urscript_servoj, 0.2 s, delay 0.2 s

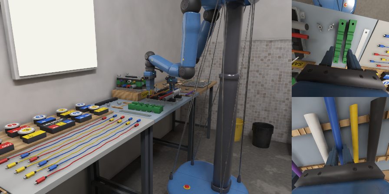R joints 31 23 55 0 -78 58, 489 -463 24, 0 0 -100, 100 1 0, 19. L joints -15 -4 115 0 -111 15, 389 134 160, 0 0 -100, 0 100 0, 42. Torso joints 805. Base. Camera -359 1423 456, 51 -83 -23, -86 -52 -1
servoj([0.5436, 0.3964, 0.9679, 0.0006, -1.3634, 1.0196]) # right
rq_move(204) # right
servoj([-0.2595, -0.0739, 2.0103, -0.0020, -1.9371, 0.2578]) # left
rq_move(142) # left
set_torso([0.805])
set_base([0.000, 0.000, 0.0000])

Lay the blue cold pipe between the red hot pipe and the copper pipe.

servoj([0.5414, 0.3702, 1.0737, 0.0006, -1.4422, 1.0219]) # right
rq_move(255) # right
servoj([-0.2588, -0.0750, 2.0117, -0.0018, -1.9370, 0.2572]) # left
set_base([0.000, 0.000, -0.0001])
